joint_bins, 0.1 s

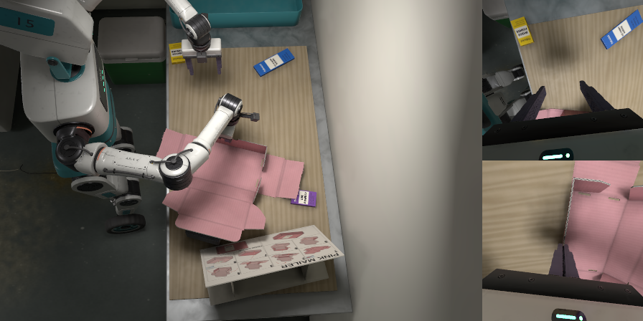R joints 100 27 -110 81 -78 77 76, 528 -158 77, -2 -1 -100, -44 -90 2, 2. L joints 123 16 -118 88 -59 75 141, 485 66 201, 5 1 -100, 98 -17 5, 88. Torso joints 397. Base. Camera 381 -797 1616, 11 33 -94, 98 -20 4

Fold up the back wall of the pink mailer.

127 120 129 123 128 129 139 0 128 128 128 128 128 128 128 175 128 128 128 128
